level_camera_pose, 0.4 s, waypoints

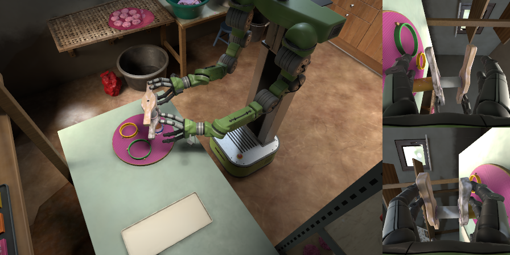R -181 892 874, -93 12 -33, 12 99 2, 91, tips 19 -56 150, 18 52 149, -18 56 150, -18 -57 149. L -125 915 674, -100 2 2, -2 -100 1, 126, tips 19 76 146, 18 -75 146, -18 -76 146, -18 76 146. Base. Camera 1071, 0 80 60, 100 0 0
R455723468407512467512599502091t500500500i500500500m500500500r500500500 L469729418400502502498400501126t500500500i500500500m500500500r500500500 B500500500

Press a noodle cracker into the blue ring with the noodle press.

R454724469407511465513599498077t500508501i499492500m499476500r499508501 Lt500499500i500501500r500499500
